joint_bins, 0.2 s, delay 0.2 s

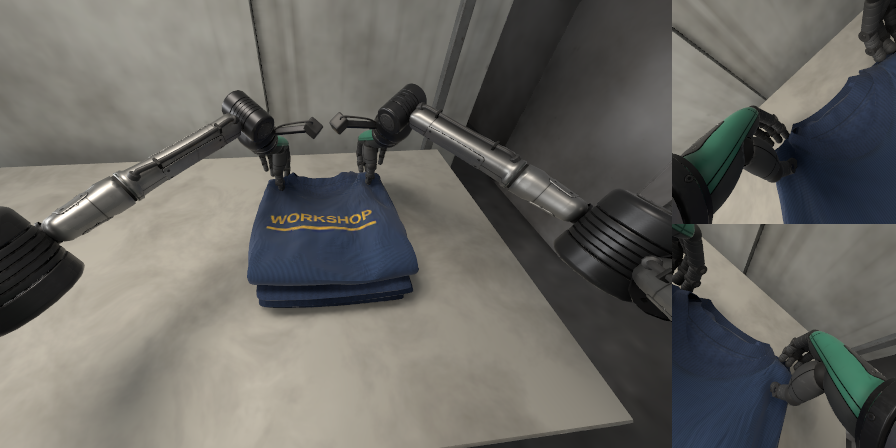R joints 79 30 -65 75 47 -69 37, 685 -143 90, 0 0 -100, 100 7 0, 34, tips 15 22 125, 20 72 125, 4 71 125, -12 71 122, -28 74 109. L joints 82 19 -69 68 45 -68 41, 688 57 83, 0 0 -100, -99 10 0, 33, tips 15 -22 124, 21 -71 126, 4 -71 125, -13 -71 122, -28 -73 109. Torso joints 210. Base. Head -6 36. Camera 159 -9 460, 70 -8 -71, -10 -99 2

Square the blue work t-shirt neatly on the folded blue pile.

127 130 128 131 128 127 129 47 128 131 128 127 124 128 128 125 128 128 125 128 128 125 128 127 130 128 132 128 127 129 46 128 126 128 128 131 128 128 131 128 128 131 128 128 131 128 128 128 128 128 128 128
